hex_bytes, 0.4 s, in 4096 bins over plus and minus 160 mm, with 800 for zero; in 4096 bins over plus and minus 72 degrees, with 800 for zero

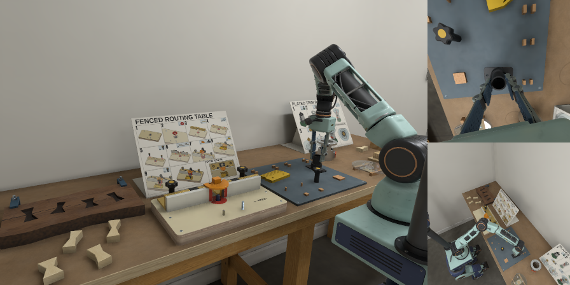R 479 409 1230, 0 100 1, -64 -1 76, 35. Base. Camera 474, 1 28 96, 100 -2 0

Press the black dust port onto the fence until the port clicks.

8338164A680480D7E4FDF800800800
